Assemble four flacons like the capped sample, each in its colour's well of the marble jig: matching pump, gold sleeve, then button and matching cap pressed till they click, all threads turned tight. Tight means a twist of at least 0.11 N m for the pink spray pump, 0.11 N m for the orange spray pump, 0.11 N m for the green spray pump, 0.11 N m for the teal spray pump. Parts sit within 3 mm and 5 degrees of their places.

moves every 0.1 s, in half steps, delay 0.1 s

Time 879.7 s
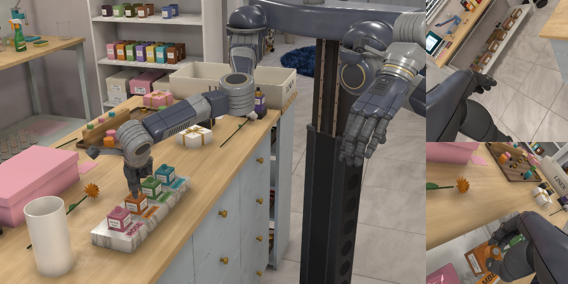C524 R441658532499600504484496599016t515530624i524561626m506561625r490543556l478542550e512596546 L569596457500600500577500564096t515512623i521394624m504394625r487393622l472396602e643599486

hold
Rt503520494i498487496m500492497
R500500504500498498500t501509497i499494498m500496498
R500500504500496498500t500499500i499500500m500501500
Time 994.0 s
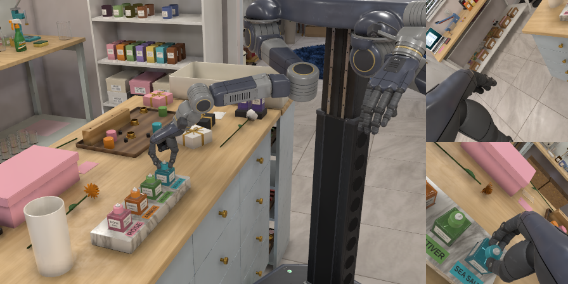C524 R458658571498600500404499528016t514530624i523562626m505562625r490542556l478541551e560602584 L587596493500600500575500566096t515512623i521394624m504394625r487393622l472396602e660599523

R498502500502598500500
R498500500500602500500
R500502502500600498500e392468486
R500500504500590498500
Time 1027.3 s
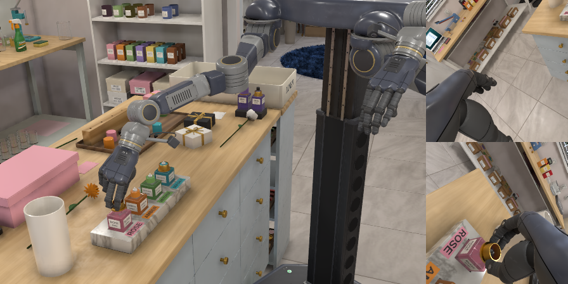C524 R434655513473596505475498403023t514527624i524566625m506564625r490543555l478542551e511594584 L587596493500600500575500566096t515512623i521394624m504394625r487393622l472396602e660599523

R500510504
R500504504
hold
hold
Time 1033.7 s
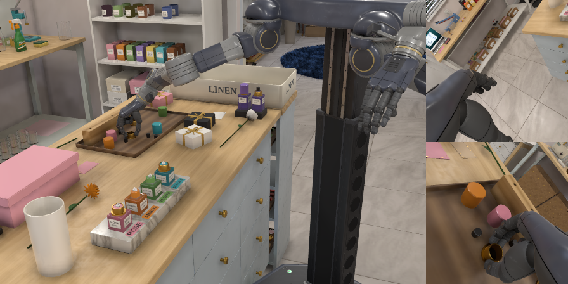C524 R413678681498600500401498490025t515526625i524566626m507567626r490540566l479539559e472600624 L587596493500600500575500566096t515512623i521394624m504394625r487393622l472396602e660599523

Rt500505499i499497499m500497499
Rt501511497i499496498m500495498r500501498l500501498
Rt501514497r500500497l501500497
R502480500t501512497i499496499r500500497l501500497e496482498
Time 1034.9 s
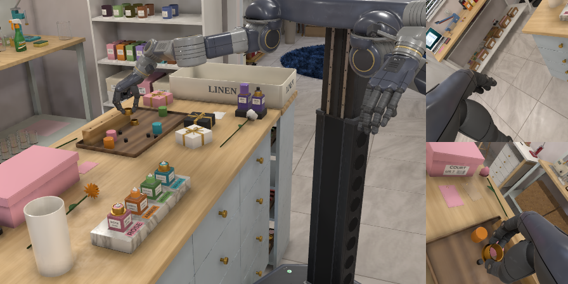C524 R418645659498600500402498481022t515527624i524564625m506566625r490541558l479540552e480581606 L587596493500600500575500566096t515512623i521394624m504394625r487393622l472396602e660599523

R524490372500480500500r499501499l500501499e575484433
R525498370498478498500e577492439
R524500372498476500500e575496449
R524500372500474500500r500502499e575496457
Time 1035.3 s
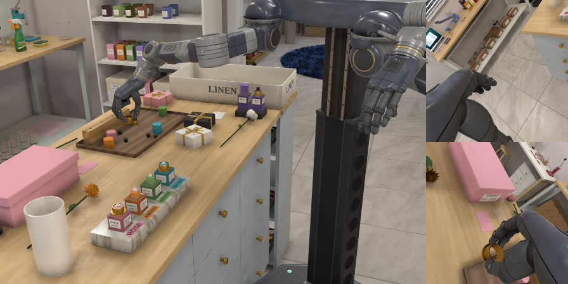C524 R423643630498600500406498465022t515527624i524564626m507566625r490542556l478541551e497578591 L587596493500600500575500566096t515512623i521394624m504394625r487393622l472396602e660599523

R524500372500474500500e575496463
R525498370498474500500e569494471
R525498370498474500500e562500477
R524500372500474500500e554502483
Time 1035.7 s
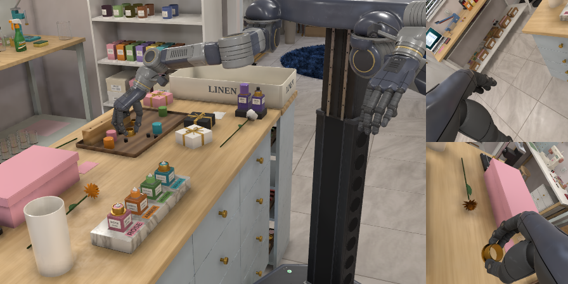C524 R429643600498600499415498447022t515527624i524564626m507566625r490543556l478542551e514577582 L587596492500600500575500566096t515512623i521394624m504394625r487393622l472396602e660599523

R524500374500476500500e550498487
R524500372498476500500e540502491
R524500372498478500500e534508493
R522500372500480500500e526510495
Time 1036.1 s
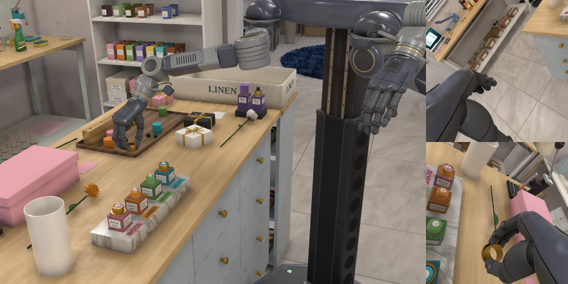C524 R434643571498600499427498432022t515527624i524564626m507566625r490543556l478542551e525577579 L587596493500600500575500566096t515512623i521394624m504394625r487393622l472396602e660599523

R524498372500480500500e516508498
R524502376498482500500e506514498
R522504380498486500500e500520498
R518518408498490500500e492520500
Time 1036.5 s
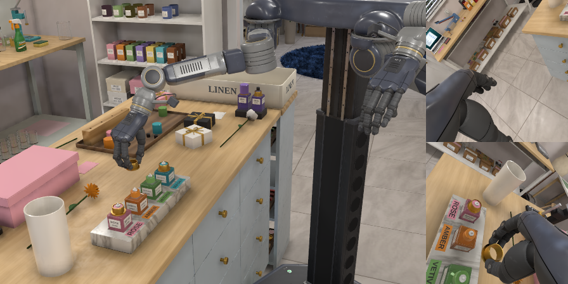C524 R440643542499600499437498422022t515527624i524564626m507566625r490543556l478542551e529579579 L587596492500600500575500566096t515512623i521394624m504394625r487393622l472396602e660599523

R511540454e492526502
R502534486
R500516500
hold
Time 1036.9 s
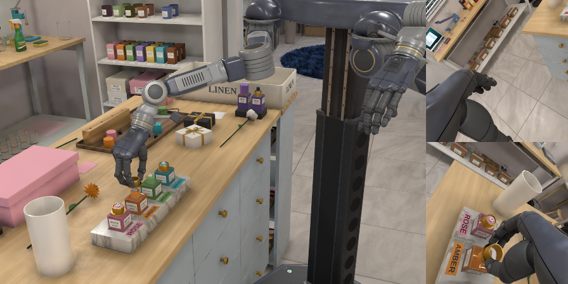C524 R442650532499600499439498420022t515527624i524564626m507566625r490543556l478542551e528584579 L587596492500600500575500566096t515512623i521394624m504394625r487393622l472396602e660599523

hold
hold
hold
R498498504
hold
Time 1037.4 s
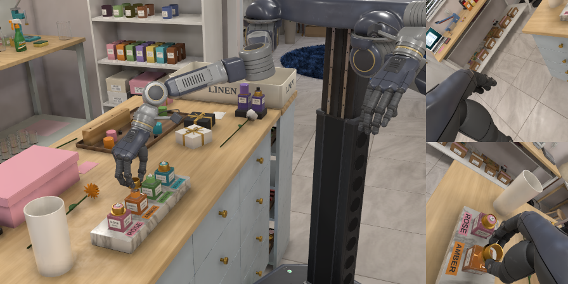C524 R442650532499600498439498421022t515527624i524564626m507566625r490543556l478542551e528584579 L587596492500600500575500566096t515512623i521394624m504394625r487393622l472396602e660599523

R498498506
hold
hold
hold
R502508502
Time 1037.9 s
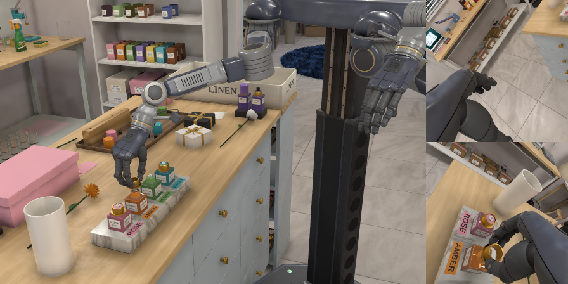C524 R442650532499600498439498421022t515527624i524564626m507566625r490543556l478542551e528584579 L587596493500600500575500566096t515512623i521394624m504394625r487393622l472396602e660599523

R504518502498498498500
R502518502
R500510504
R502508504
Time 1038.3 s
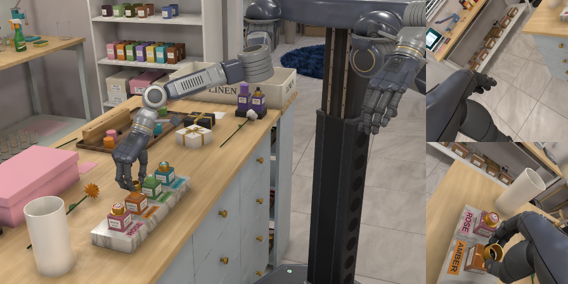C524 R442653532500600498440498420022t515527624i524564626m507566625r490543556l478542551e527585579 L587596493500600500575500566096t515512623i521394624m504394625r487393622l472396602e660599523

R502506504
hold
R500500502
hold
hold
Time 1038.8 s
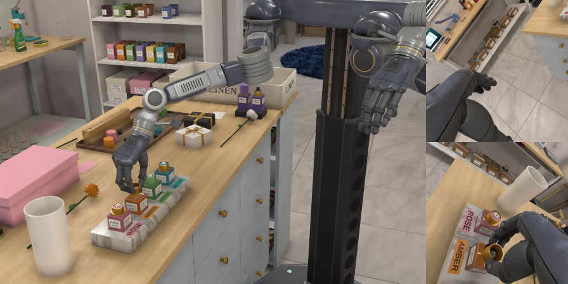C524 R442655532500600498440498420022t515527624i524564626m507566625r490543556l478542551e527586579 L587596493500600500575500566096t515512623i521394624m504394625r487393622l472396602e660599523

R502508504
R502518502
R502518502
R500512504
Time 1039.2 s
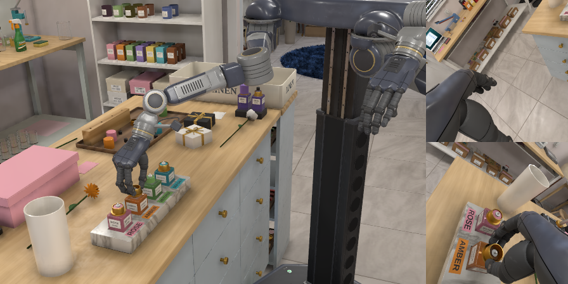C524 R442657532500600498440498420022t515527624i524564626m507566625r490543556l478542551e527588579 L587596493500600500575500566096t515512623i521394624m504394625r487393622l472396602e660599523

hold
hold
R502498502t501511497i499495498m500495498
R502496502t500504499i500498499m500498499
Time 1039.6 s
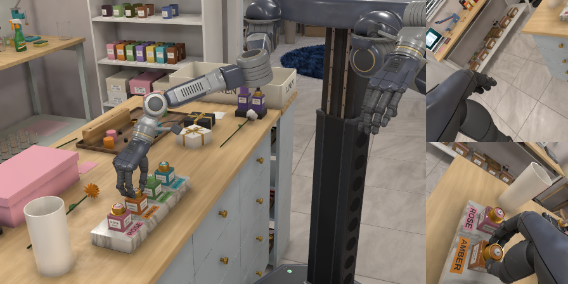C524 R442658532500600498440498420022t515527624i524564626m507566625r490543556l478542551e526589579 L587596493500600500575500566096t515512623i521394624m504394625r487393622l472396602e660599523

R500494502t500499500i500501500m500501500
R500488504t500498500i500502500m500502500
R502460504t500497500i500504500m500503500e504474498
R500436512t500496500i500504500m500504500e504460496
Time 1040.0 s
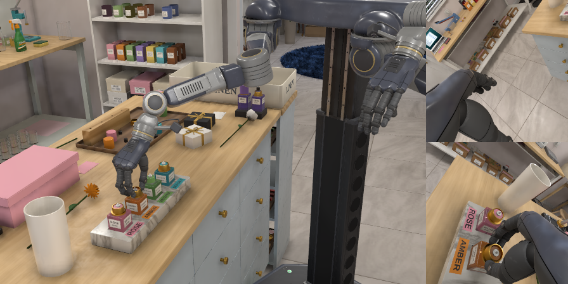C524 R442656532500600498440498420027t515525624i524565625m507568625r490543556l478542551e527588579 L587596493500600500575500566096t515512623i521394624m504394625r487393622l472396602e660599523

R493442554t500493500i500509500m500507500r500498504l500500503
R484462602502498502500t500495500m500505500r500499503l500499503
R480480626504494504500r500498507l501498506e490478502
R479494634504494504500r500500504e480484504
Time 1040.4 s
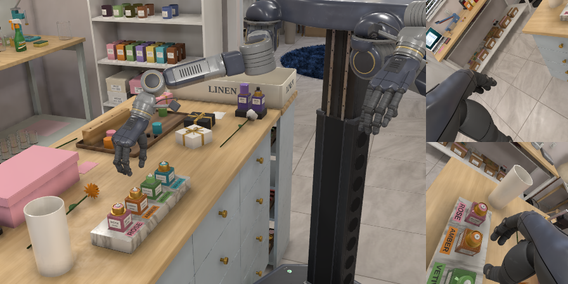C524 R440646547498600498441498419040t515519624i524574625m507574625r490542559l478541554e528580579 L587596492500600500575500566096t515512623i521394624m504394625r487393622l472396602e660599523

R479500636504494504500r500500504l500500503e464494507
R479502636504492504500r500500502l500500502e456502509
R479500634504492504500r500500502l500500502e446500513
R479500634504492506500e442500517
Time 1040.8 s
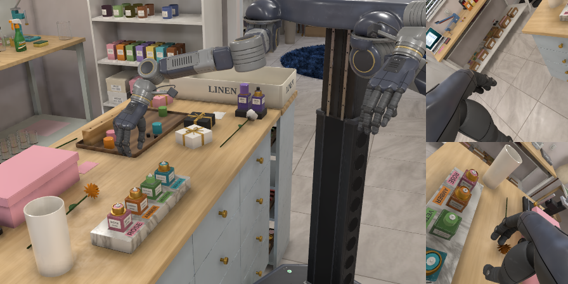C524 R435645576495600501445498416041t515519624i524575625m507575625r490541564l478540558e522578580 L587596493500600500575500566096t515512623i521394624m504394625r487393622l472396602e660599523

R481502636504492506500r500499501e434510523
R481498636504492506500r500499501e425512531
R479500636506492506500e417512540
R479502636506490506500e415516548
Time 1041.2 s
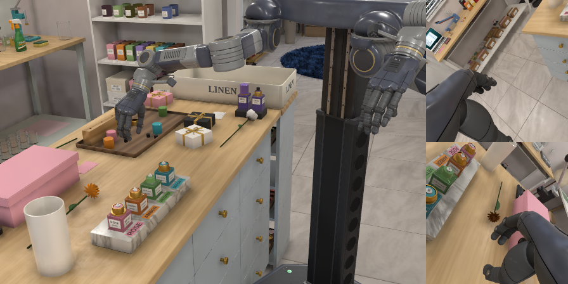C524 R430645606489599503451497413041t515519624i524575625m507575625r490540565l478540559e507579585 L587596493500600500575500566096t515512623i521394624m504394625r487393622l472396602e660599523

R481500634504490506500r500500501e415514556
R481500636504492506500e417516566
R479498636504492506500e418514576
R481500634504490506500e422518588
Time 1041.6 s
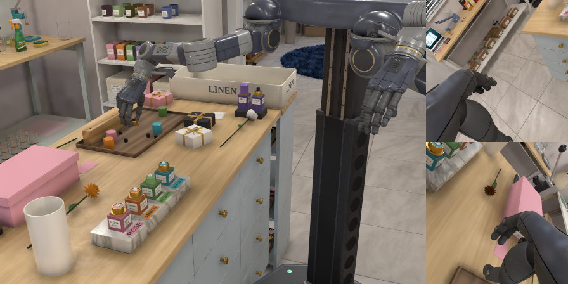C524 R425645635484599505457498410041t515519624i524575625m507575625r490540566l478540559e488582597 L587596493500600500575500566096t515512623i521394624m504394625r487393622l472396602e660599523

R481500634504492508500e430514595
R481502634502492508500e436514607
R481500634502492506500e446512611
R481500636504492506500e456510619
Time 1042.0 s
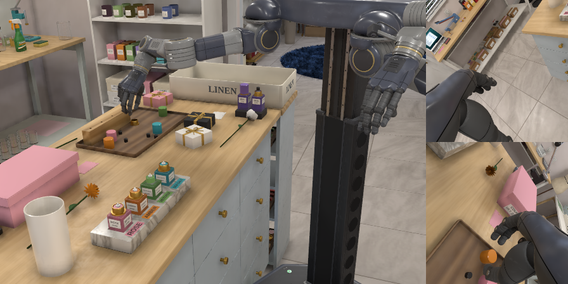C524 R421646665479597506464498407041t515519624i524575625m507575625r490540566l478540559e472586619 L587596493500600500575500566096t515512623i521394624m504394625r487393622l472396602e660600523

R481502636502494506500e468510623
R481508634502494506500e479514630
R483522630502494506500e493516630
R484540624502496506500e507520630
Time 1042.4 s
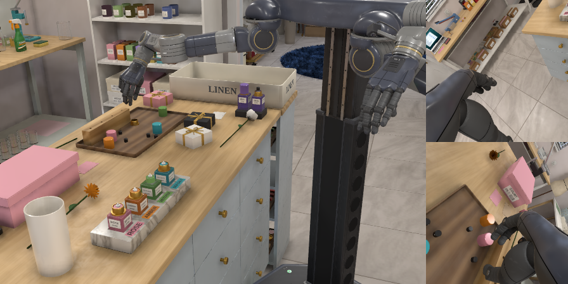C524 R416647694474596506469498405041t515519624i524575625m507575625r490540566l478540559e464588647 L587596493500600500575500566096t515512623i521394624m504394625r487393622l472396602e660599523

R486566604502498506500
R488584578502498504500
R493582544
R498564518
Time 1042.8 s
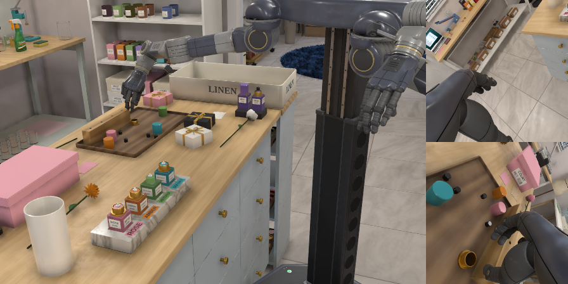C524 R412665715472596506471498404041t515519624i524575625m507575625r490540566l478540559e470598677 L587596493500600500575500566096t515512623i521394624m504394625r487393622l472396602e660599523

R500536504
hold
hold
hold
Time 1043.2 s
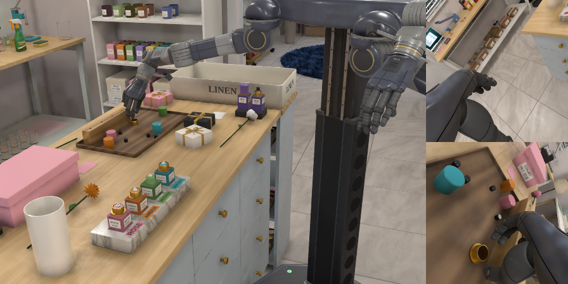C524 R412669716472596507471498404041t515519624i524575625m507575625r490540566l478540559e471600680 L587596493500600500575500566096t515512623i521394624m504394625r487393622l472396602e660599523

hold
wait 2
R504498498
hold
hold
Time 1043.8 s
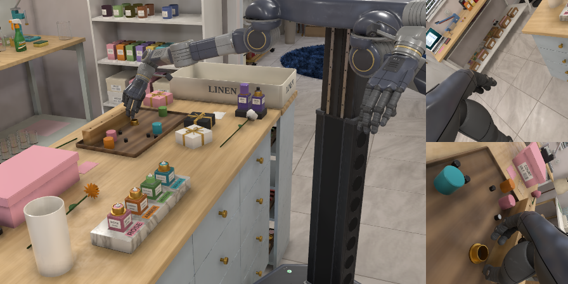C524 R412669716471596507471498404041t515519624i524575625m507575625r490540566l478540559e471600679 L587596493500600500575500566096t515512623i521394624m504394625r487393622l472396602e660599523

hold
R502516502
R500534502
R500536502
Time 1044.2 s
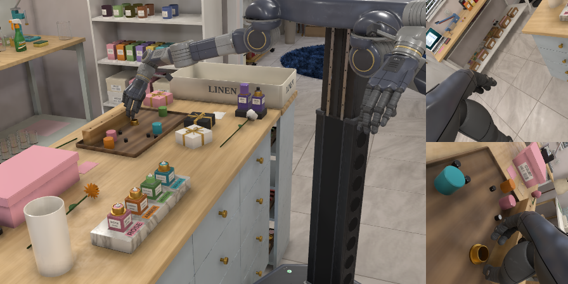C524 R412671716471596507471498404041t515519624i524575625m507575625r490540566l478540559e471601679 L587596493500600500575500566096t515512623i521394624m504394625r487393622l472396602e660599523

R502530500
R502516500
R502504500
hold
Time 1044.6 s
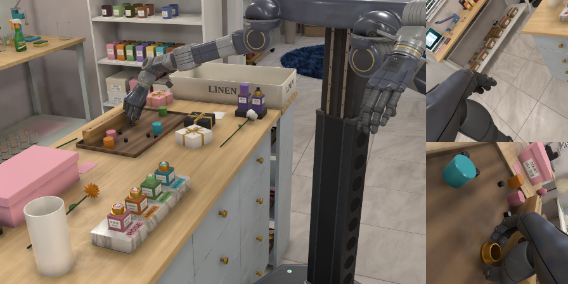C524 R412677716471596507471498404041t515519624i524575625m507575625r490540566l478540559e473604682 L587596493500600500575500566096t515512623i521394624m504394625r487393622l472396602e660599523

hold
Rt500504500i499496500m500496500
Rt500505500i499495500m500495500
Ri500495500m500495500
Rt500504500i500495500m500495500
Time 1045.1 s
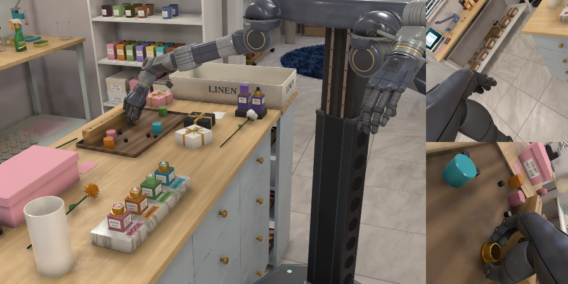C524 R412678716471596507471498404035t515521624i524572625m507572625r490540566l478540559e473605682 L587596493500600500575500566096t515512623i521394624m504394625r487393622l472396602e660599523

Rt500504500i500495500m500495500
Rt500504500i500495500m500495500
R502498500t500504500i500495500m500495500
Rt500499500i500495500m499500500
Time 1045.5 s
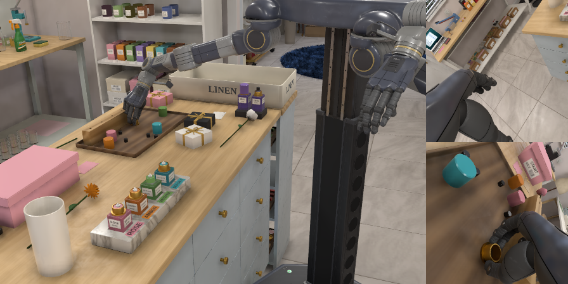C524 R412677716471596507471498404026t515525624i524566626m507566626r490540566l478540559e473605682 L587596493500600500575500566096t515512623i521394624m504394625r487393622l472396602e660599523

Rt501506499i500498499m499498499r500500499
Rt501512497i499497498m500496498r500500497l501500498
R502494500t502517495i499495498m500493497
R502464498t501515496r500500497l501500497e484476484
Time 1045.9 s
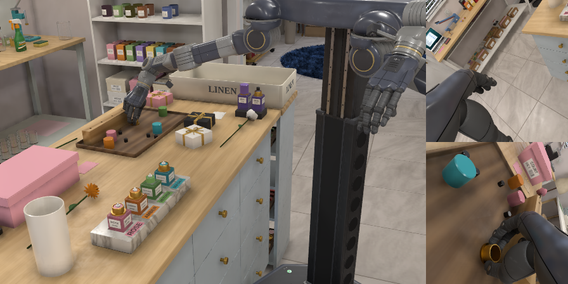C524 R412677716471596507471498404024t515526624i524565625m506565625r490540565l479540559e473605682 L587596493500600500575500566096t515512623i521394624m504394625r487393622l472396602e660599523

R504428494i499492498m500492497r500500497
R506400476r500500497l500500498
R511386456r500500497l500500498
R517394428e470448399
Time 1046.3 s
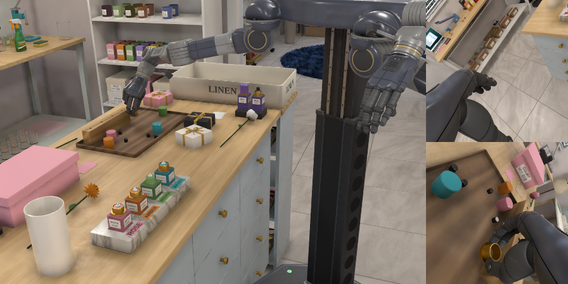C524 R413664714471596507471498404023t515527624i524565625m507565625r490540562l479540556e468597674 L587596493500600500575500566096t515512623i521394624m504394625r487393622l472396602e660599523

R524414404500502500500r500501497l500501498e478454382
R528442385e493468368
R530468375r500501497l500501498e509484364
R533486369500502498500e523492366
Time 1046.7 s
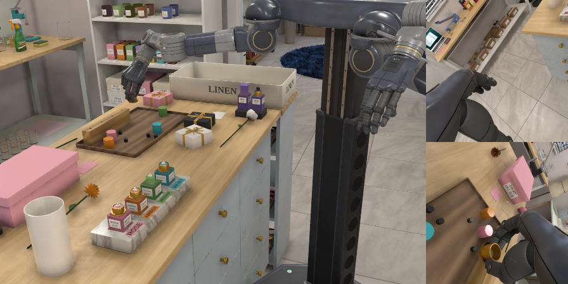C524 R417645694471595507470498405023t515527624i524565625m507565625r490541558l479541553e464588648 L587596493500600500575500566096t515512623i521394624m504394625r487393622l472396602e660599523

R533494369e537494369
R533498371498502500500r499501499l500501499e548490375
R531500371498502500500e560488381
R531500371498502498500e572492387
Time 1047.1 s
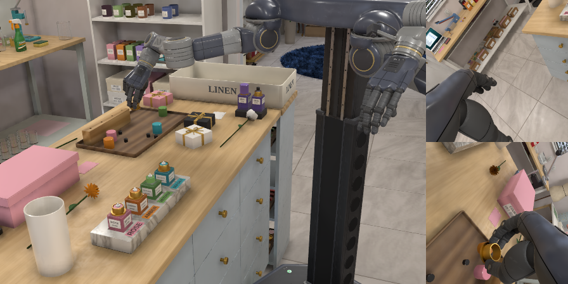C524 R424643664471595508469498405023t515527624i524565625m507565625r490541557l478541552e472585619 L587596493500600500575500566096t515512623i521394624m504394625r487393622l472396602e660599523

R531498371500502498500e586490392
R531500371e594488404
R533500371498502500500e604484412
R531500371498502500500e607488426
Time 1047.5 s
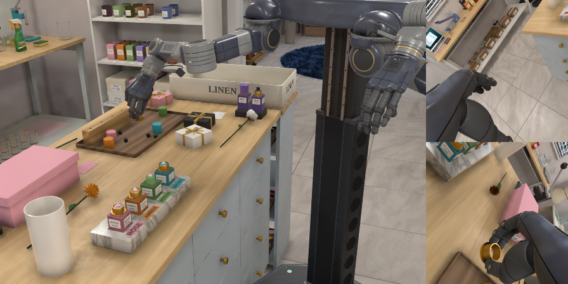C524 R431643635472596508467499406023t515527624i524565625m507565625r490542556l478542551e490583596 L587596493500600500575500566096t515512623i521394624m504394625r487393622l472396602e660599523

R531500371498502500500e615488436
R531498371500502500500e613488452
R531498371500502500500e611490464
R531500371e602492476
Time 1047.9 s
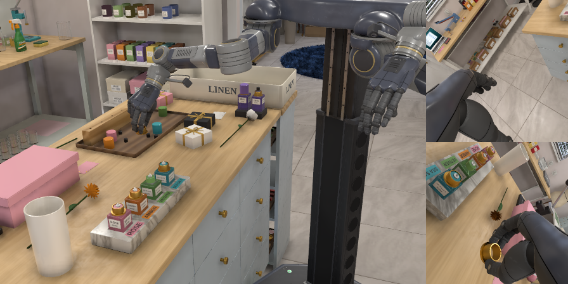C524 R438643606472596509465498406023t515527624i524565625m507565625r490542556l478542551e515580582 L587596493500600500575500566096t515512623i521394624m504394625r487393622l472396602e660599523

R530500373498502500500e592490486
R528498373e584494492
R528500373500502500500e570496497
R528504377e554500501
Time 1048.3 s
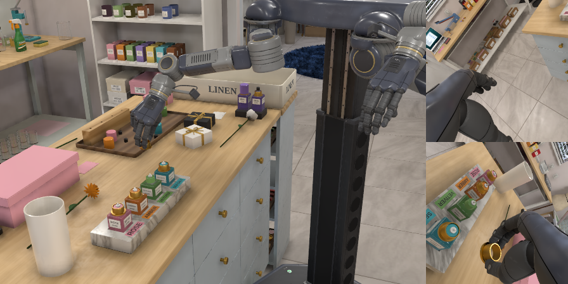C524 R445643576472596509463498407023t515527624i524565625m507565625r490542556l478542551e536578578 L587596493500600500575500566096t515512623i521394624m504394625r487393622l472396602e660599523

R526510388e540512501
R517526428e520520500
R509540470e502522498
R502530496
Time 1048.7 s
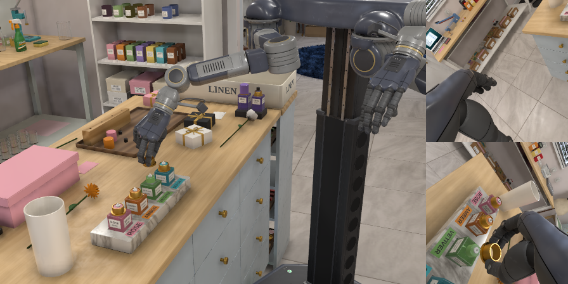C524 R450646553472596510463498407023t515527624i524565625m507565625r490542556l478542551e545580578 L587596492500600500575500566096t515512623i521394624m504394625r487393622l472396602e660599523

R500508504
hold
hold
hold
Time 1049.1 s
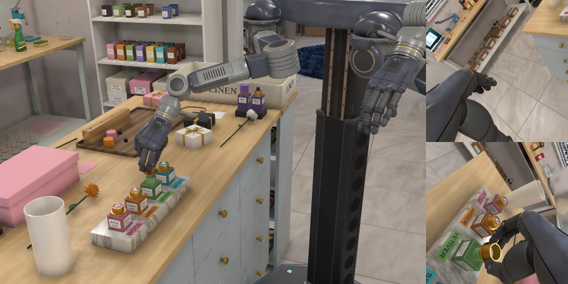C524 R450650552472596509463498407023t515527624i524565625m507565625r490542556l478542551e545582578 L587596493500600500576500566096t515512623i521394624m504394625r487393622l472396602e660599523

hold
hold
R498498504
hold
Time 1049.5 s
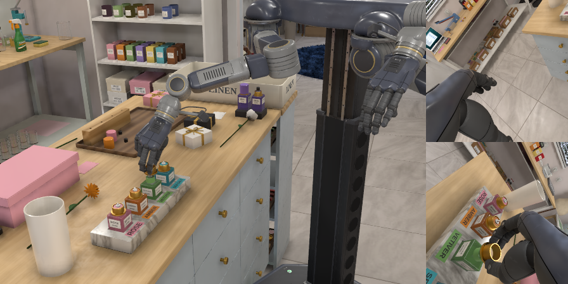C524 R450650552472596509463498407023t515527624i524565625m507565625r490542556l478542551e545582578 L587596493500600500575500566096t515512623i521394624m504394625r487393622l472396602e660599523

hold
hold
R498508504496502496500
R496518504494502494500
R496516506
